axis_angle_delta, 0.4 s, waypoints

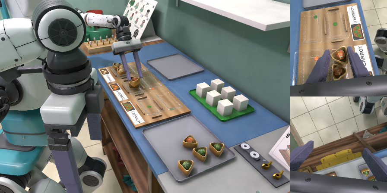R 342 -376 262, 0 0 -100, 0 100 0, 128. L 353 269 92, 30 -53 -79, -87 -49 0, 44. Base. Camera 485 -688 616, -8 83 -55, 100 8 -1

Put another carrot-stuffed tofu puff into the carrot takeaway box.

left position: 0.1 0.1 -0.9; rotation: 0.55 0.84 0.07 0.2; gripper: 4.4
base: 0.0 0.0 0.0
